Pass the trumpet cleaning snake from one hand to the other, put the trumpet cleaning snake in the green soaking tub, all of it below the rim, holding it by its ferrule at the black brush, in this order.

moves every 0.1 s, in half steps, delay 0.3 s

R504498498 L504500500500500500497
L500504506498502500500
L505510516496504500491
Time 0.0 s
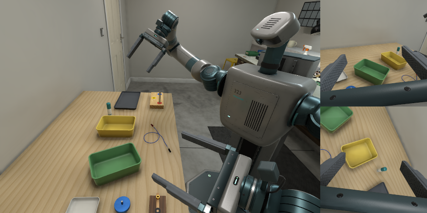C530 R472559459442575468424463553128e524553552 L508580328420508560555470578128e630622266

R506498500 L512524537490510497500
R506498500 L514542561482514495487
L513560585476520493500
L514572603470526492488
L517580613468530492500
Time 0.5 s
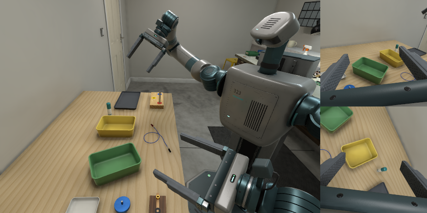C530 R472559459442575468424463553128e523552552 L508583331422511562558472577103e628622266

L517584617466530492487
L515584617467530490500
L517584617467530490488
L517584615465530490500
L519584615465530490487
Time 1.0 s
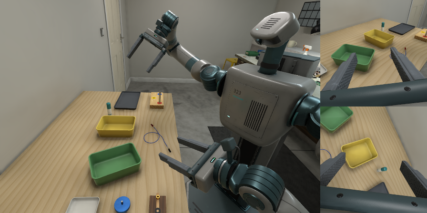C530 R472559459442575468424463553128e523552552 L510599354436530571570485569078e618622268

L519582613465530490500
L519582613467530490488
L517582609466530492500
L517582607466530492492
L516578599468528492500
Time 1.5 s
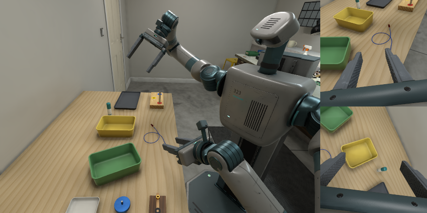C530 R471559459442575468424463553128e523552552 L513618379456553573584495554041e598622275

L513570589472524492500
L505564578480516495500
L496562568488508497500
L493554556
L492540540
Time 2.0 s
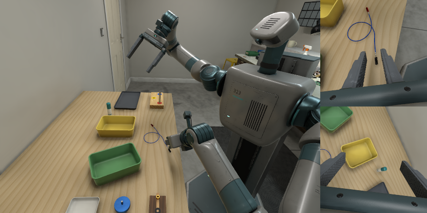C530 R471559459442575468424463553128e523552552 L516635401474571566593500537033e577620289

L497524524
L499510512
hold
L502500500
hold
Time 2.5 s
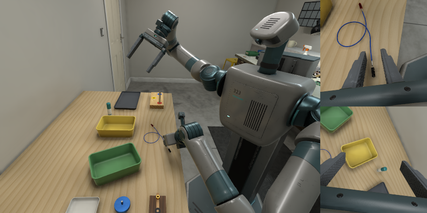C530 R471559459442575468424463553128e523552552 L514644411477573564594500535033e570624299

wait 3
L506498498
hold
hold
L502498500
L502498500
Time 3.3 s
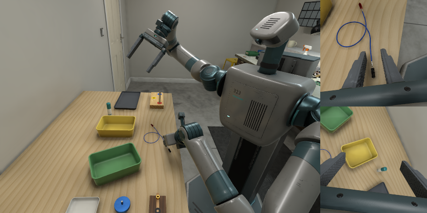C530 R471559459442575468424463553128e523552552 L514645411476573564594500535033e570625299

hold
L502498500500500500487
L500502500500502500500
L498504500
L496506500
L494506500500502500500
L494506500
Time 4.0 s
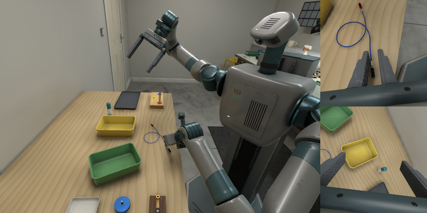C530 R471559459442575468423463553128e523552552 L514645411477573564594500534020e570625299

L494506500500502500496
L498508500
L500510500
L500512500
L500512500
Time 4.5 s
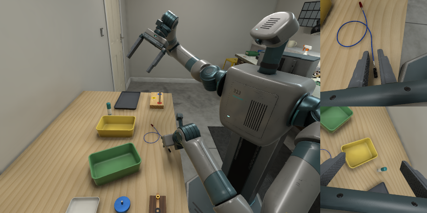C530 R471559459442575468424463553128e523552552 L512646411478573564594500533016e570625300

L500514502
L500514502
L500512502
L500512502
L502498500
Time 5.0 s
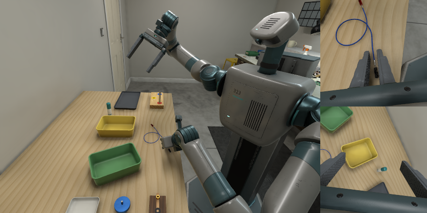C530 R471559459442575468424463553128e523552552 L512649412478573564595500533016e570626300

hold
hold
hold
hold
hold
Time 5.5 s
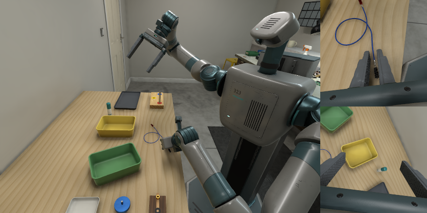C530 R471559459442575468423463553128e523552552 L512650412478573564595500533016e571627300

L504498498500500500484
hold
hold
L502500500
hold
hold
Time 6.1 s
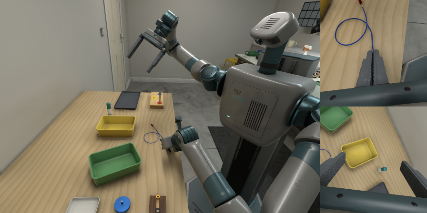C530 R471559459442575468424463553128e523552552 L512650412478573564594500533002e570627300

hold
R506496498500500500497 L502492500502498498500
R508494496500498500489 L502484502502494494500
R512488493500496500500 L500468504507488488500
R517484491498494500490 L498454508507482482500
R521480489498494498500 L497440510511476477500
R523476487498492498489 L495430512512472471500
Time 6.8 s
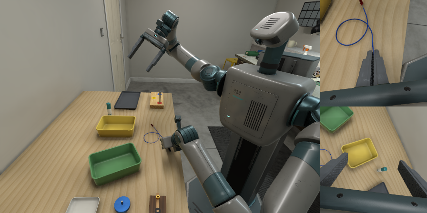C530 R472559459442575468423463553117e524552552 L512648412478573565594497535002e570627300

R525474485498492498500 L495426514512468469500
R525474485498492500489 L495424512512468467500
R527476486498492500500 L497424514514468467500
R527476486498490500490 L495424512514470469500
R527476486498490498500 L497424512514470469500
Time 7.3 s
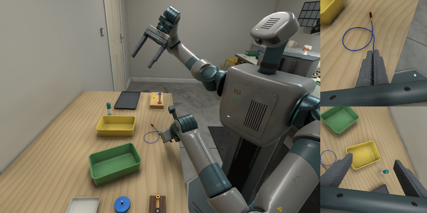C530 R476555457445575464420465549085e525549552 L510635414480572566583476551002e565622303

R525476485498490498489 L497426512512470467500
R525474485496492498500 L497426512512470467500
R525474485496492498490 L495426514512470467500
R527474488498492498500 L495426512512470467500
R527476488498490500489 L497424512512470467500
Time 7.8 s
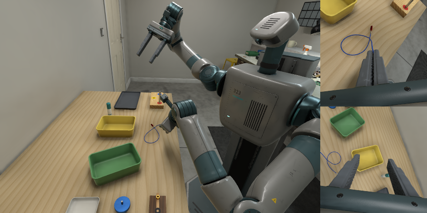C530 R481550454448575459417466544064e528544552 L509619417482570569560453564002e559615306

R527476486498490500500 L497424512510470465500
R525476485498490500489 L499426512510470465500
R525474487498492498500 L499426512510470465500
R527476488498492498500 L497426512512470467500
R527476486496492498500 L499426512512472467500
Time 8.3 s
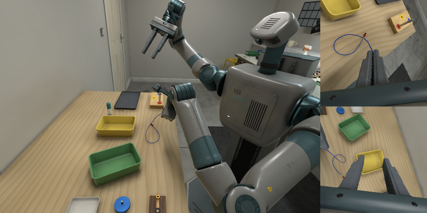C530 R486545451452575455414468539032e530540552 L507603419484569571530435570002e553606310

R527476486496490498500 L497426512510472465500
R525474487498490498500 L499428512510472465500
R527476488498492498497 L499426512510472465500
R527476486498492500500 L501426512510472465500e480454525
R527476486498492500500 L499426512508472464500e483452523
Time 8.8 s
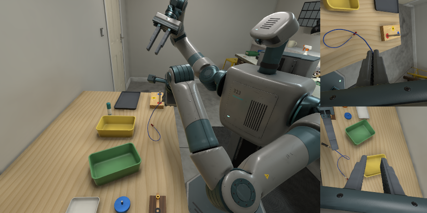C530 R490540448456575451411470534032e532536551 L506587422486567573496426567002e548595313

R525476487498490500500 L501426512508472462500e482452527
R525474487498490498500 L501426512508472462500e485444523
R527476488498490498500 L501428512508472462500e487448523
R527476486498492498500 L501426512508472464500
R527476486498492498500 L501426512508472464500
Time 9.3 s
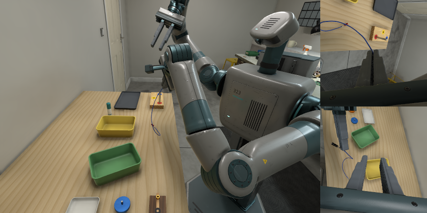C530 R495535446460575447409471528029e535532550 L505572425489565575462428558002e544584317

R527476488498492498500 L501426512508472462500
R527476488496492498500 L501426514508472462500
R527476488496492500500 L503426514508472462500
R527476488498490500500 L503428514506474464500
R525476487498490500500 L503430512506476464500
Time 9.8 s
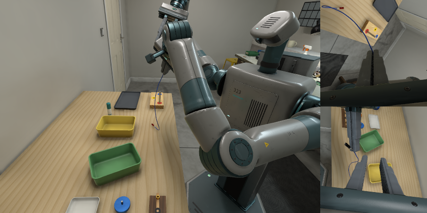C530 R500530443464575444407473523029e536528549 L505556427491564576432440542002e542571321

R523478487498492498500 L501436510506478468500
R521482489498494498500 L503444510506480470500e503448516
R519484491498494498500 L504452508505482476500e508446506
R516486493 L504458506503484478500e510450505
R514488495498496500500 L504464504503488482500
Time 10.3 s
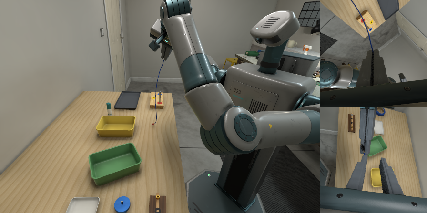C530 R505526441469574441405474518029e538525548 L505541430494562578412459525002e542558324

R512490495 L504472504503490486500
R508492496 L504480504503494490500
R506494496500498500500 L504486502
L504492500500498498500
hold
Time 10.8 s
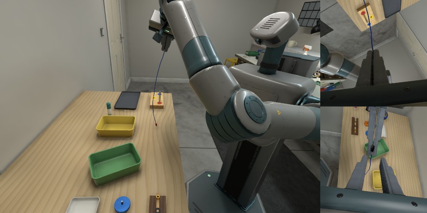C530 R507523440471574439404475515029e539524547 L505533432495561579405472515002e543549325

hold
L504498500500500500500
hold
hold
hold
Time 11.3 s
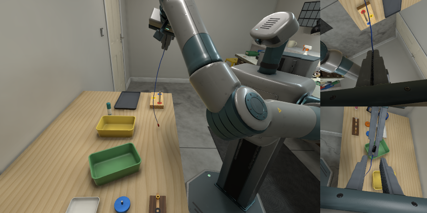C530 R508523439472574439404475514029e539523547 L505532432495561579404474514002e544547325

R506498500
R508498498
L506500500
hold
hold
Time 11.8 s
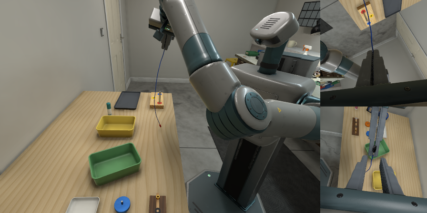C530 R508523439472574439404475514029e539523547 L505532432495561579404474514002e544547326

R504498500
hold
hold
hold
R502502496
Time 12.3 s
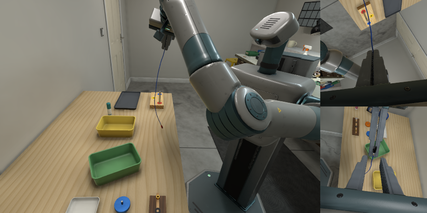C530 R508523439472574439404475514029e539523547 L505532432495561579404474514002e544547325

R502506492500500500494
R499514486
R497520482500500502493
R495524480
R495524478
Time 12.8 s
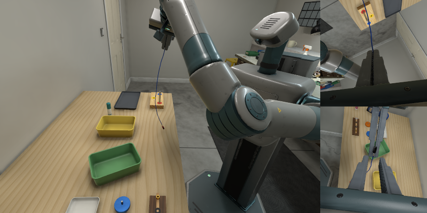C530 R508523439472574439404475514023e539523547 L505532432495561579404474514002e544547325

R497520482
R501514486
hold
R502502496500500500497
R502500498500500500497
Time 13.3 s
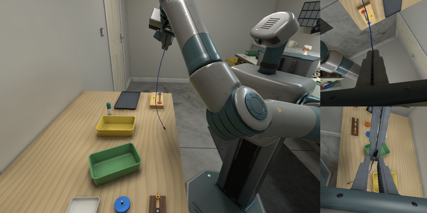C530 R506528434471574439404474514018e537523546 L505532432495561579404474514002e544547325

R502500500500500500485
R504498500
hold
hold
hold
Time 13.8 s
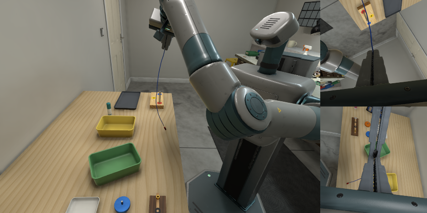C530 R506529434471574439404474514003e537523546 L505532432495561579404474514002e544547326

hold
hold
hold
hold
hold
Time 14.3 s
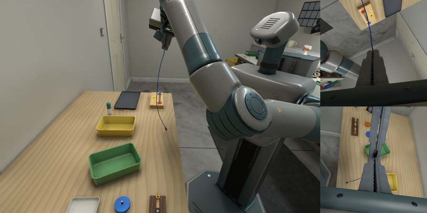C530 R506529434471574439404474514003e537523546 L505532432495561579404474514002e544547326

hold
hold
hold
hold
hold
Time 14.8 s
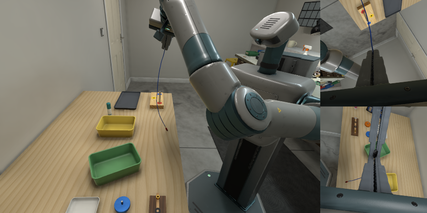C530 R506529434471574439404474514003e537523546 L505532432495561579404474514002e544547326

hold
hold
hold
hold
hold
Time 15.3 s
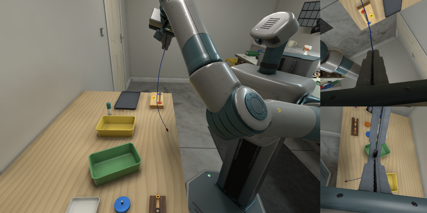C530 R506529434471574439404474514003e537523546 L505532432495561579404474514002e544547326

hold
hold
hold
hold
hold
